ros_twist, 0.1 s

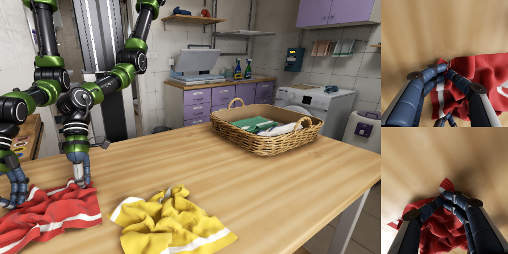R 543 -354 898, 3 5 -100, -86 50 0, 0, tips 0 -9 146, 12 5 147, -12 4 148. L 544 -195 899, 0 -6 -100, 99 -15 0, 0, tips 0 9 146, 12 -5 147, -12 -4 147. Base. Camera 1123 -159 1263, -81 46 -36, 50 87 0

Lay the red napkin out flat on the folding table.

right_twist: {linear: {x: 0.000, y: 0.000, z: 0.000}, angular: {x: 0.00, y: 0.00, z: 0.00}}
right_gripper: {position: 0.000}
right_thumb: {thumb_x: 0.000, thumb_y: 0.025, thumb_z: -0.014}
right_index: {index_x: 0.000, index_y: 0.000, index_z: 0.000}
right_middle: {middle_x: 0.000, middle_y: -0.022, middle_z: -0.010}
left_twist: {linear: {x: 0.003, y: 0.002, z: 0.005}, angular: {x: 0.00, y: 0.00, z: 0.00}}
left_gripper: {position: 0.000}
left_thumb: {thumb_x: 0.000, thumb_y: -0.105, thumb_z: -0.056}
left_index: {index_x: 0.000, index_y: 0.081, index_z: -0.039}
left_middle: {middle_x: 0.000, middle_y: 0.081, middle_z: -0.041}
cmd_vel: {linear: {x: 0.000, y: 0.000}, angular: {z: 0.00}}
